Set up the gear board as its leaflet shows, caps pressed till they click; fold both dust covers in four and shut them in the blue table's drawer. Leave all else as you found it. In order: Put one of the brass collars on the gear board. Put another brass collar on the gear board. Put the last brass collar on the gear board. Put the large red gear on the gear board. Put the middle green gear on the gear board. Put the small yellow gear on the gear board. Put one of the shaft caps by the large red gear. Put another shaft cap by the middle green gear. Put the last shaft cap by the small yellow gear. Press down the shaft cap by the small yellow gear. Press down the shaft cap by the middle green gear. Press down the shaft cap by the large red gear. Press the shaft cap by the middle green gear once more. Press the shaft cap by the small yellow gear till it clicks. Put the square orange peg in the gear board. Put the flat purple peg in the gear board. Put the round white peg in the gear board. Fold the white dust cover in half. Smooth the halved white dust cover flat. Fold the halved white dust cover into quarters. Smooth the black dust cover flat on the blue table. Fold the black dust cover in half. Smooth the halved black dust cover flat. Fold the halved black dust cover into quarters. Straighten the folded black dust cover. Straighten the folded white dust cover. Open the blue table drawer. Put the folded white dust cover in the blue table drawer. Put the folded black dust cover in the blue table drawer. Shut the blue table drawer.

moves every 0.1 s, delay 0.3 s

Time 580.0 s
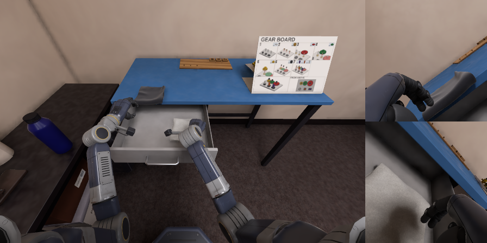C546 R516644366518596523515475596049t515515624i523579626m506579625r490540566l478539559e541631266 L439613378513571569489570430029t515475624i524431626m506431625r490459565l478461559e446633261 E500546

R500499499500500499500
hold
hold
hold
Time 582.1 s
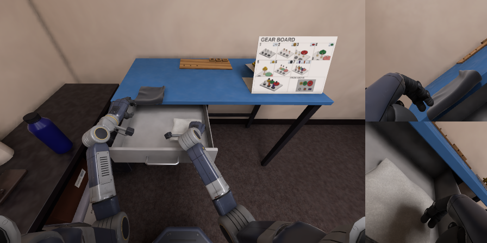C546 R516647366518596523515475596049t514515624i523579626m506579625r490540566l478539559e542631265 L438613379512571570489571430029t515475624i524431626m506431625r490459565l478461559e446633261 E500546

R502502504t502499500
R501502504
R501502504
R501502505
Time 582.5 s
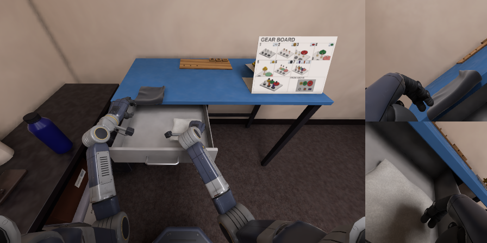C546 R516647368518596522515475596050t514514625i523579626m506579625r490540566l478539559e541631267 L438613379512571570489571430029t515475624i524431626m506431625r490459565l478461559e446633261 E500546

R502502505t502500500
R502502504
R502502504t503501500
R501502504
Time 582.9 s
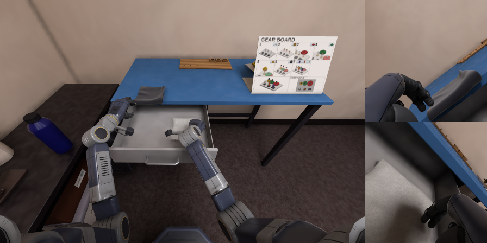C546 R516647370518596522515475596050t514513625i523579626m506579625r490540566l478539559e541630268 L438613379512571570489571430029t515475624i524431626m506431625r490459565l478461559e446633261 E500546

R501502503
Rt502500500
hold
R501501500
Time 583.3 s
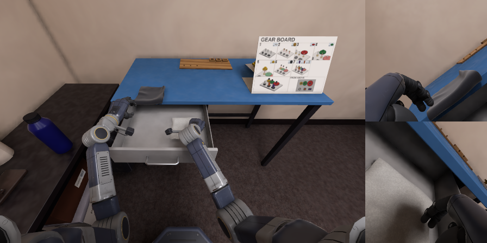C546 R516647372518596522515475596049t515515624i523579626m506579625r490540566l478539559e540629269 L438613379512571570489571430029t515475624i524431626m506431625r490459565l478461559e446633261 E500546

hold
Rt501499500
hold
R501500499 Lt500506500i500495500m500495500
R501496499 Lt500514500i500486500m500487500
R501489499 Lt500521500i500479500m500479500
R501479499t500499500 L501499500t500522500i500479499m500479500
R499473498502499501500t499500500 L501499501
